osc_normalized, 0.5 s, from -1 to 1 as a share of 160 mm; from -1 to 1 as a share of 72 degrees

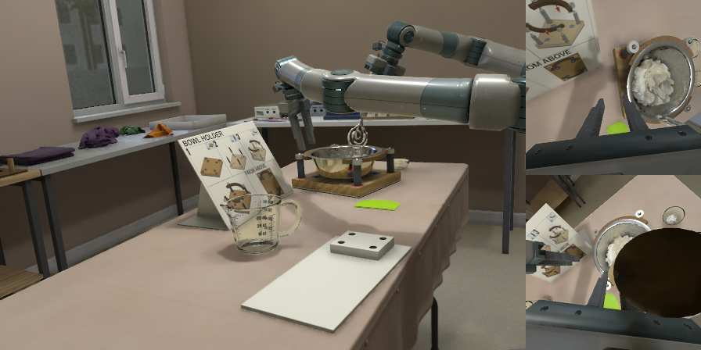R 673 -75 283, 41 20 -89, -39 -85 -37, 24. L 793 111 184, -1 -26 -97, -4 -97 26, 42. Base. Camera -212 1343 445, 69 -69 -22, -72 -69 -8

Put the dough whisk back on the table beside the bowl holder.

[-0.148, -0.028, -0.147, 0.184, 0.208, -0.096, 1.00, 0.000, 0.000, 0.000, 0.000, 0.000, 0.000, 0.34, 0.000, 0.000, 0.000]
